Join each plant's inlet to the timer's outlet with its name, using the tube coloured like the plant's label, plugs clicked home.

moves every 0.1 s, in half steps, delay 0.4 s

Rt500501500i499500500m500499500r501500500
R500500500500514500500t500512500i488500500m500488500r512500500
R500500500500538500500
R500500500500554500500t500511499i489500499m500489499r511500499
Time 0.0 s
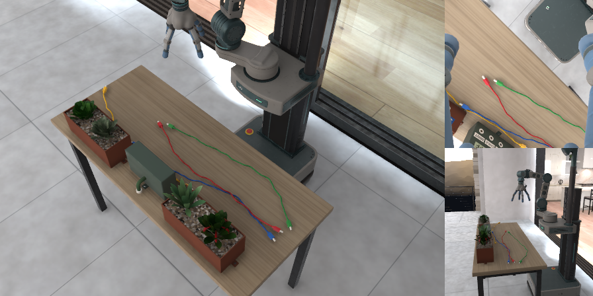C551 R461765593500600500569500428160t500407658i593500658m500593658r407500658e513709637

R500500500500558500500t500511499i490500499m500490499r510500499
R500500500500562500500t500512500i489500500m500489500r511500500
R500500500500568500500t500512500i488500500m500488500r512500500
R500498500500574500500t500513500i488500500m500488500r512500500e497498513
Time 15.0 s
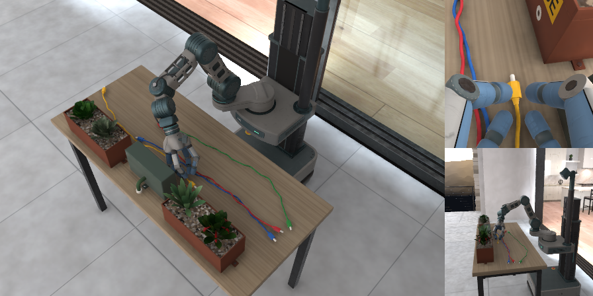C551 R463842494531573438408540501027t500477657i523500657m500523657r477500658e477765583

R500506500t500505500i496500500m500495500r506500500
R500504500t500505500i496500500m500495500r506500500
Rt500505500i496500500m500495500r506500500
R500502500t500505500i495500500m500495500r506500499
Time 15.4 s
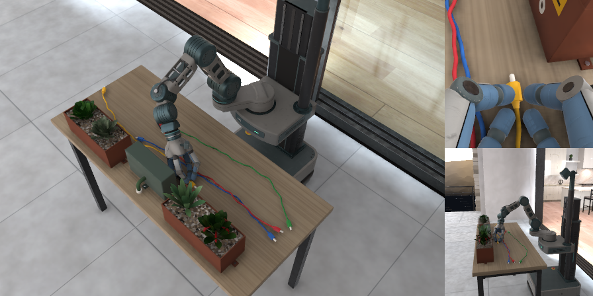C551 R464846493530572438408539500018t500482657i520500657m500519657r482500658e477765581

Rt500505500i495500500m500494500r507500499
Rt500505500i495500500m500493499r508500499
Rt500506500i495500500m500498499r506500499
R500500500t500507499i494500500m500498498r503500498
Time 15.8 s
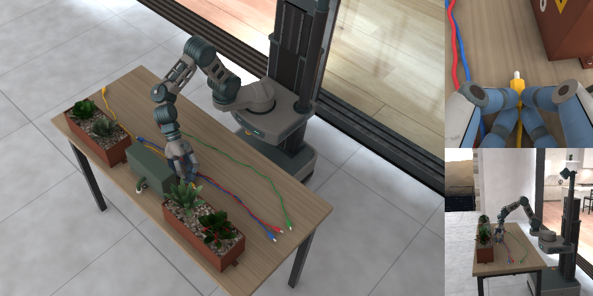C551 R464847493531572438408539500008t500488658i515500657m500515658r487500659e476766581

R500496498t500508498i493500499
R500490500i492500498
R502480501i490500498
R505468503i493500497m500495498r506500497
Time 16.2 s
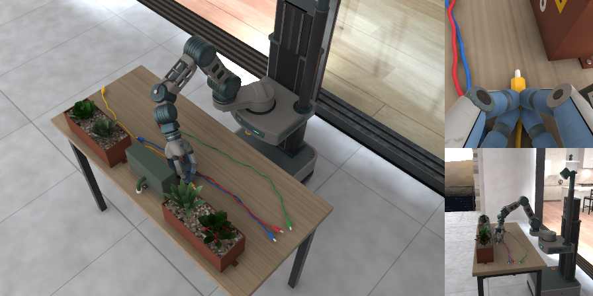C551 R464847493530572438408539501005t500491660i512500659m500515659r487500660e476766581

R505460505t500510495i489500494m500490496r511500495
R505460505t500513493i484500490m500486493r516500492
R502474501t500515493i482500490m500484492r518500491
R500490500t500514493i482500490
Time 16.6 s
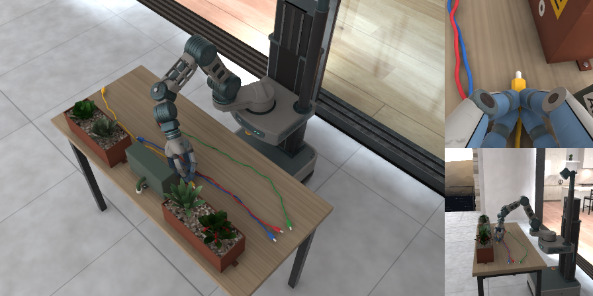C551 R464843493530572438408539501005t500491660i511500661m500515659r487500660e478764583

hold
Rt500514492
hold
hold
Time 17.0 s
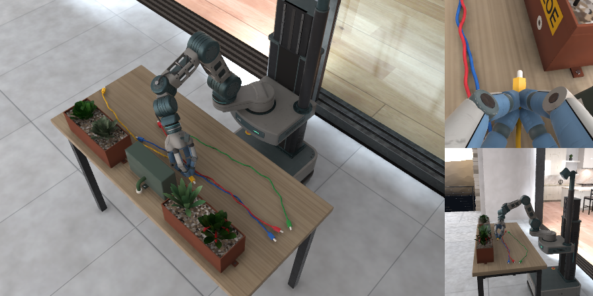C551 R465837494530573438408539501002t500492660i511500660m500514658r488500659e480763584

hold
hold
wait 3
R513494493500508500500
R526488488500516500500
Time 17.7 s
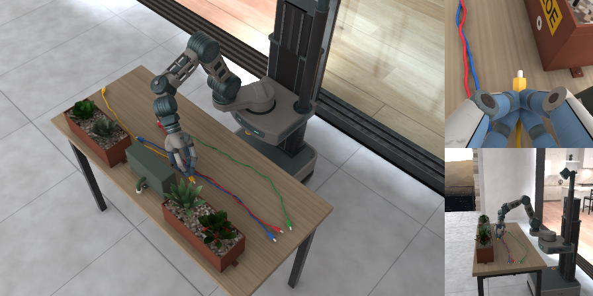C551 R465837494531572438408539501002t500492660i511500660m500514658r488500659e480763584

R532486486501526498500e542484523
R528488487501532498500
R526490488501536498500
R530490487501536498500
R530490487500536498500
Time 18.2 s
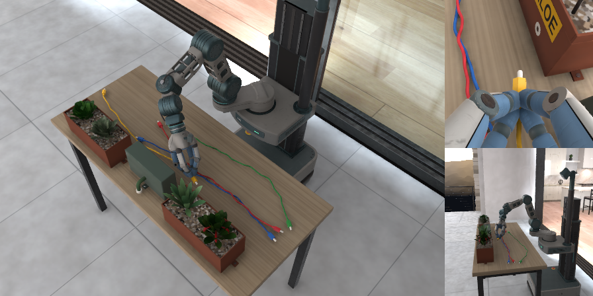C551 R469835491524572436409540511002t500492660i511500660m500514658r488500659e486761587

R528492487500536498500
R530494487501536496500
R530494487501536496500
R529496485500536498500
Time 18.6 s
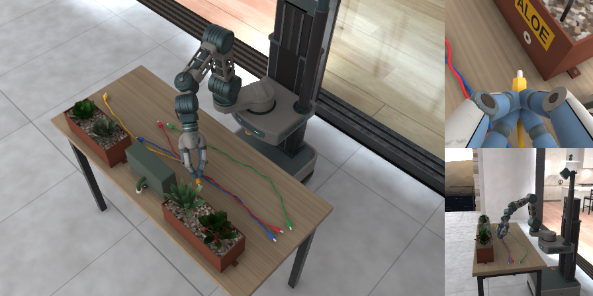C551 R474833489508572431416542534002t500492660i511500660m500514658r488500659e497758592

R529498485500536498500
R530500487500536498500
R530502487500536498500
R529504485500536498500
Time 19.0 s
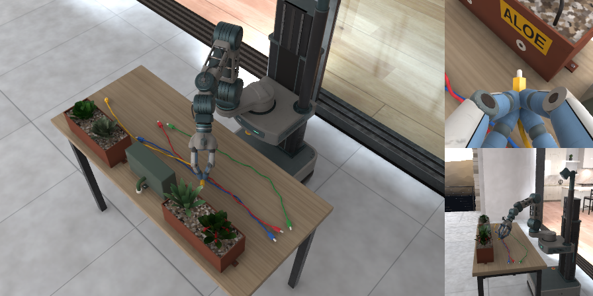C551 R480832486492572431429544555002t500492660i511500660m500514658r488500659e505758594

R529506485500536498500
R529508485500536498500
R527510483500536498500
R522512480500536498500
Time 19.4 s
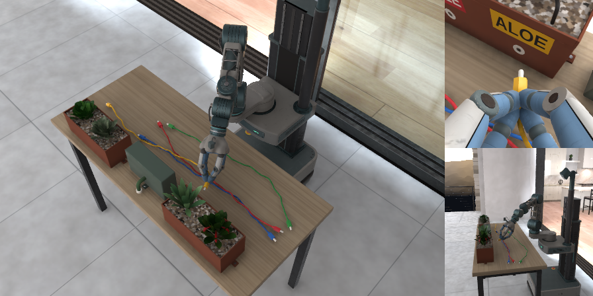C551 R486832483476572435447546571002t500492660i511500660m500514658r488500659e511759591

R519514477498536499500
R508518465498532499500
R496522456498524500500t500513493i484500491m500487493r515500492
R482520459500514500500t500510495i488500494m500491496r511500495
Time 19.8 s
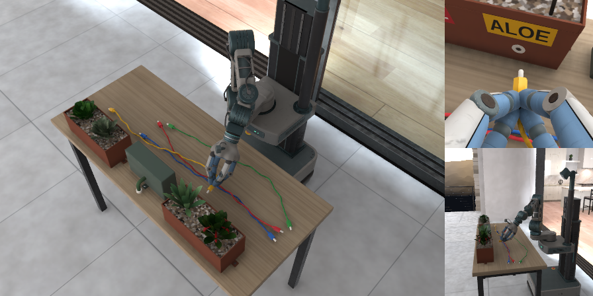C551 R491834479461572443469548582002t500492660i511500660m500513658r488500659e517758580

R479512470t500511495i487500493m500489495r513500494
R482506486t500512494i485500492m500488494r514500493
Rt500513493i484500491m500486493r516500492
Rt500514492i482500490m500485492r517500491
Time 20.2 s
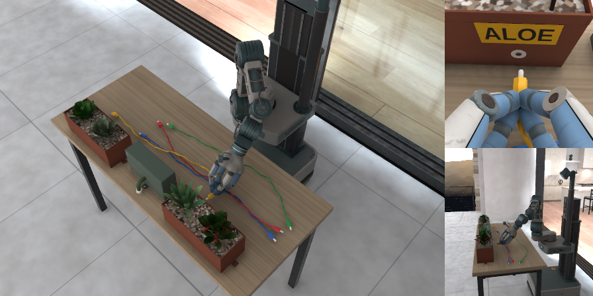C551 R490839471452572451485549586002t500492660i511500660m500514658r488500659e523759565

Rr518500490
Rt500513493i484500491m500487493r516500492
Rr515500492
Rt500511494i486500493m500489494r513500493
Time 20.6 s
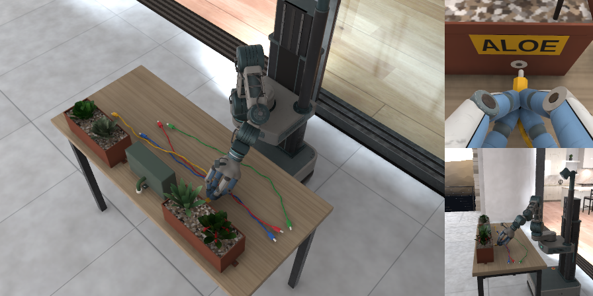C551 R488839469452572451485549586002t500492660i511500660m500514659r488500660e523759563

hold
hold
Rt500512494i485500492m500488494r514500493
Ri486500493m500489495r513500494
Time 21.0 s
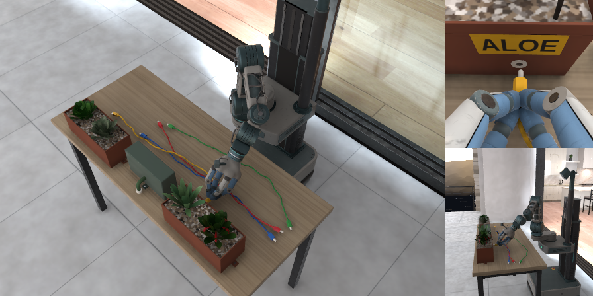C551 R488839469452572451485549586002t500492660i511500660m500514659r488500660e523759563

Ri485500492m500488494r514500493
R500498498t500513493i484500491m500487493r516500492
R497498497501496498500t500514493i482500491m500485492r517500491
R495498495501494498500t500514492i482500490r518500490
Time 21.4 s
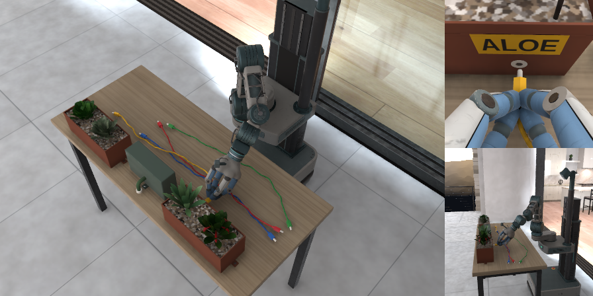C551 R488839469452572451485549586002t500492660i511500660m500514659r488500660e523759563

R493498496502496500500
R494500493m500485492
R492500494i482500490
R490500494
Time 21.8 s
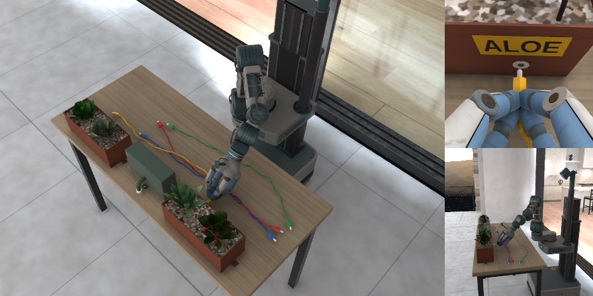C551 R488839469453573450483548586002t500492660i511500660m500513659r488500660e522759563

R492500494
R491498490t500513493i484500491m500487493r516500491
R489496488i482500490m500485492r517500491
R487496487t500512494i485500492m500488494r514500493
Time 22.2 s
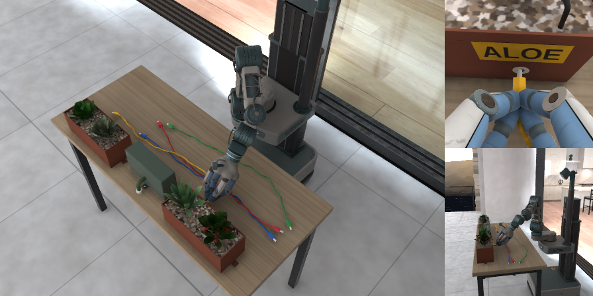C551 R486839467454573450483548586002t500492660i511500660m500513659r488500660e521759562

R484498485t500511495i487500493m500489495r513500494
R482498484
R489502488t500512494i485500492m500492495r513500493
R492496494t500513493i484500492m500490495r515500492
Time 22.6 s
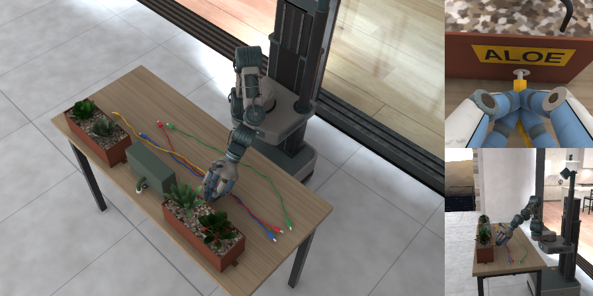C551 R486839467454574451483547587002t500492660i511500660m500514659r488500659e521759561

R492498494i483500491m500489494r516500491
R492498494t500505496i490500496m500497499r508500496
R492498492i490500495
R490498492t500507495i488500494m500495497r510500495
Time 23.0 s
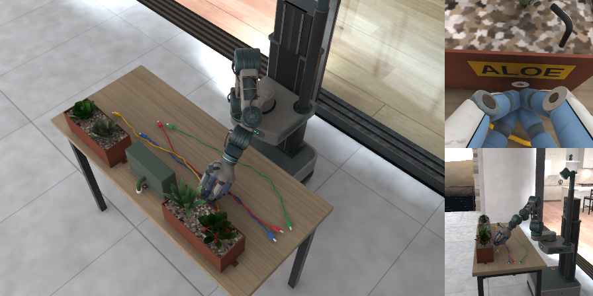C551 R483839464454573450483548586000t500492660i511500660m500510657r488500659e520760559

R492498492t500507496
R492496492t500506497i490500495m500496498r509500496
R491496488i491500495m500496498
R489496486
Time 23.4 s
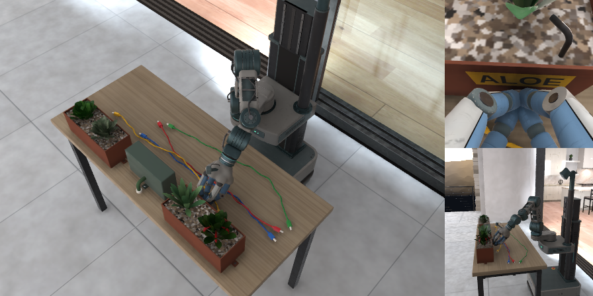C551 R481838462454573450483548586000t500491659i511500660m500511657r488500659e520760558

R486496483t500506496r509500495
R485496481t500509494i487500493m500490495r514500492
R488496484t500511493i484500491m500487493r517500490
R500502498500500500500t500511494i484500492
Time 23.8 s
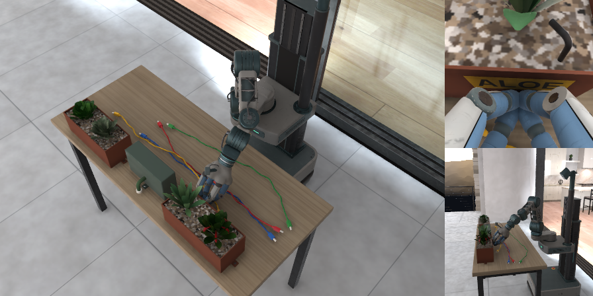C551 R481838462454574451483547587001t500491659i510500659m500511657r488500660e519760557

Rt500512494
hold
Ri483500491
Rt500512494
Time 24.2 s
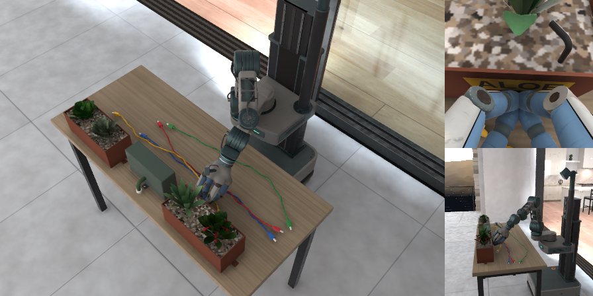C551 R481838462454575452484546587000t500491658i509500658m500510657r489500659e519760557

Rr516500491
R500500500t500509495i486500493m500490495r513500493
R506498507498502500500t500499497i498500496m500500497r503500496
R511496512498504500500t500486500i511500498m500510500r491500498
R516496515498504500500t500486499i515500499m500514501r487500499
R516496515498504500500t500488500i512500500m500511501
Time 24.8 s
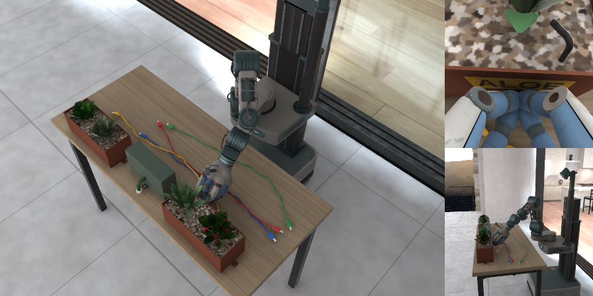C551 R481838462454575452483546587000t500491659i510500659m500510657r489500659e519760557

R518494514498504500500
R515496511498504500500m500502500
R507498504
Rt500501500
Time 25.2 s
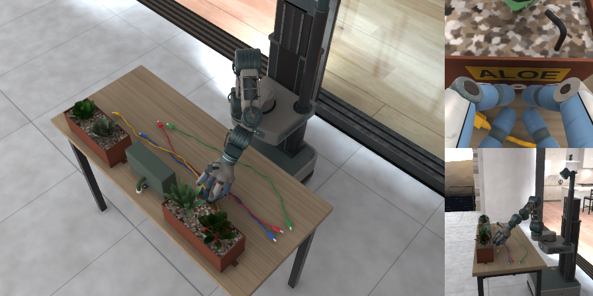C551 R483837465453574452486548587026t500477657i522500658m500522657r478500657e521760559

R498500500i499500500r501500500
hold
R505500503500498500500t500499500i501500500m500501500r499500500
R516500508500496502500i501500500r499500500
